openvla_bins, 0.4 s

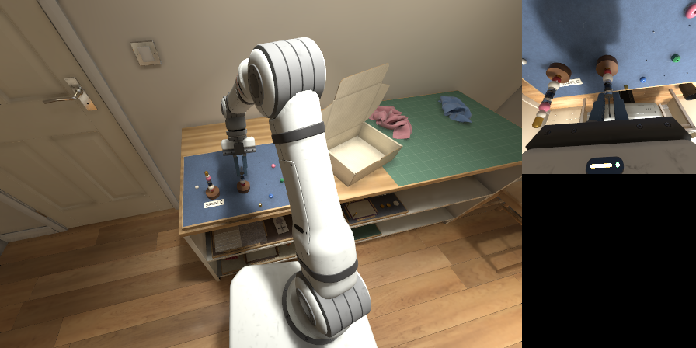R -69 -6 723, 8 93 35, 99 -13 11, 15. Camera 1456, 0 -64 -77

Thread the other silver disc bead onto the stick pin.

128 128 128 128 128 128 72
